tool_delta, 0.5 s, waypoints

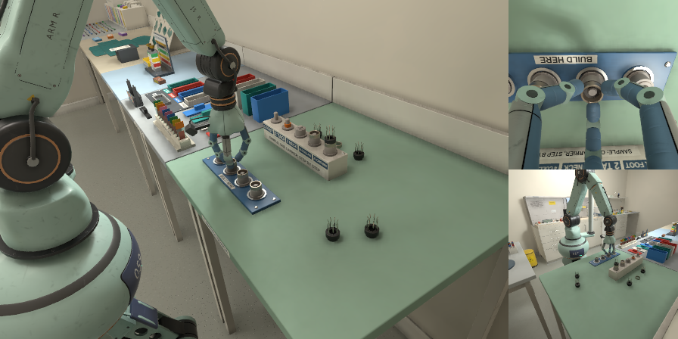R -112 454 760, -4 100 2, 0 -2 100, 23, tips 0 -21 145, 16 9 145, -16 10 144. Base. Camera 497, -6 54 84, 99 11 0

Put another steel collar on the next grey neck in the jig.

R501500501500500500504t500497500i502501500m497501501
